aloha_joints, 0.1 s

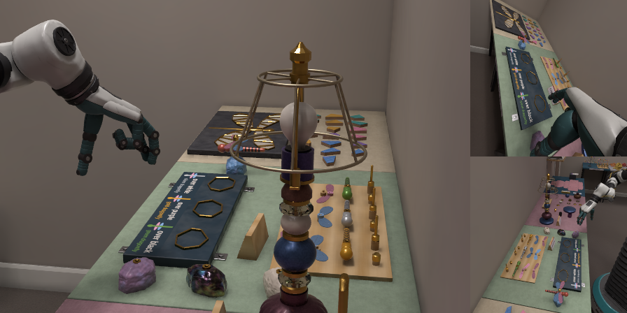R joints -28 59 133 25 -59 43, 348 -340 183, 0 0 -100, 100 0 0, 96, tips 15 -12 123, 23 106 124, 6 106 125, -10 40 66, -21 39 60. Torso joints 418. Base. Camera -79 -1315 526, 53 79 -30, 83 -56 0
[-0.494, 1.026, 2.318, 0.428, -1.021, 0.749, 1.00, 0.015, -0.012, 0.123, 0.023, 0.106, 0.124, 0.006, 0.106, 0.125, -0.010, 0.040, 0.066, -0.021, 0.039, 0.060, 0.418, 0.000, 0.000, 0.000]

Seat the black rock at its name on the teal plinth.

[-0.499, 1.031, 2.320, 0.424, -1.018, 0.756, 1.00, 0.015, -0.012, 0.123, 0.023, 0.106, 0.124, 0.006, 0.106, 0.125, -0.010, 0.041, 0.067, -0.021, 0.039, 0.059, 0.418, 0.001, 0.000, -0.001]
